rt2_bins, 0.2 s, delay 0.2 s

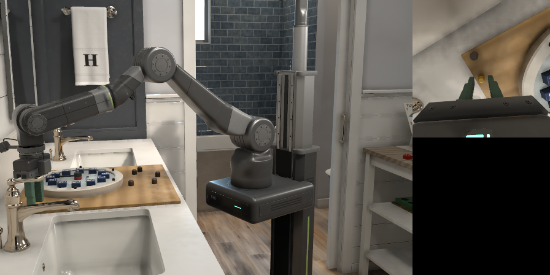R 757 -111 940, 0 0 -100, -72 -69 0, 31. Base. Camera 1070 1091 1315, -59 -79 -17, -80 60 0

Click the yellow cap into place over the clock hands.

0 128 128 128 128 128 128 254 128 128 128
